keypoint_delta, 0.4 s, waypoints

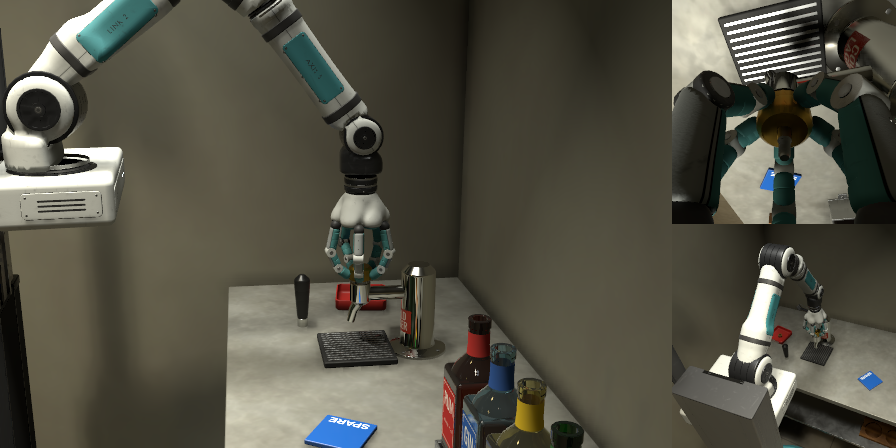R 44 462 1397, 0 100 0, 52 0 -86, 35, tips 0 -25 146, 24 -8 146, 15 21 146, -15 21 146, -24 -7 146. Camera 623, 0 26 97, 100 0 0

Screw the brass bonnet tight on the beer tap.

R500499500541500491458500508t500526485i466510477m479472477r522472477l533509478
